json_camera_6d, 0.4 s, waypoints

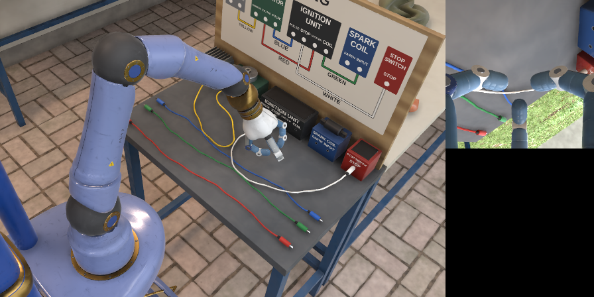R 142 11 1155, 46 67 58, 86 -20 -46, 28, tips 0 -22 133, 19 11 133, -19 11 133. Base. Camera 910, 5 -68 -73
{"arm": {"position": [0.142, 0.011, 1.155], "rotation": [0.196, -0.717, 0.669, 0.864, -0.196, -0.463], "gripper": 0.028, "thumb": [0.000, -0.022, 0.133], "index": [0.019, 0.011, 0.133], "middle": [-0.019, 0.011, 0.133]}, "base": [0.000, 0.000, 0.000]}

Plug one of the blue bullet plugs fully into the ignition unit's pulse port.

{"arm": {"position": [0.216, 0.123, 1.069], "rotation": [0.632, -0.548, 0.548, 0.693, 0.083, -0.716], "gripper": 0.028, "thumb": [0.000, -0.023, 0.133], "index": [0.019, 0.011, 0.134], "middle": [-0.019, 0.011, 0.134]}, "base": [0.000, 0.000, 0.000]}
